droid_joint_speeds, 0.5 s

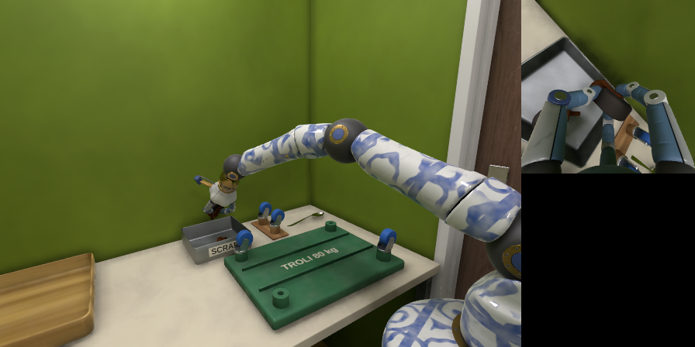R joints 9 63 29 54 117 -32 -57, 853 9 127, 69 -12 -71, 5 -98 21, 26, tips 0 -18 144, 18 10 145, -20 12 146. Torso joints 491. Base. Camera 63 504 486, 72 -65 -25, -68 -73 -4

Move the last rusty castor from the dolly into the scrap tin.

[-0.02, 0.04, -0.05, 0.02, -0.05, 0.07, 0.08, 0.92, -0.002, -0.003, 0.003, 0.000, 0.001, 0.002, 0.000, -0.001, -0.003, 0.000, 0.000, 0.000, 0.000]
